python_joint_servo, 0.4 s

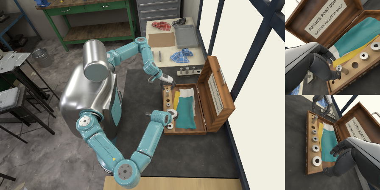R joints 101 50 -88 118 -102 57 -158, 492 -114 133, -1 0 -100, 64 77 0, 51, tips 15 14 125, 21 79 126, 4 80 126. L joints 93 50 -85 131 47 -86 81, 489 170 109, 3 0 -100, -100 0 -3, 37, tips 15 -21 124, 21 -73 125, 4 -73 126. Torso joints 224. Base. Camera 461 -613 1005, -13 63 -77, 99 5 -12
right.servo_j([1.769, 0.866, -1.540, 2.062, -1.786, 0.991, -2.754])
right.gripper.move(0.051)
right.move_thumb(0.015, 0.014, 0.125)
right.move_index(0.021, 0.079, 0.126)
right.move_middle(0.004, 0.080, 0.126)
left.servo_j([1.620, 0.875, -1.476, 2.286, 0.817, -1.505, 1.407])
left.gripper.move(0.037)
left.move_thumb(0.015, -0.021, 0.124)
left.move_index(0.021, -0.073, 0.125)
left.move_middle(0.004, -0.073, 0.126)
torso.move(0.224)
base.move(0.000, 0.000, 0.000)

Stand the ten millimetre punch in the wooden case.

left.servo_j([1.625, 0.882, -1.469, 2.264, 0.827, -1.502, 1.397])
left.gripper.move(0.035)
left.move_thumb(0.015, -0.023, 0.124)
left.move_index(0.021, -0.071, 0.125)
left.move_middle(0.004, -0.071, 0.125)
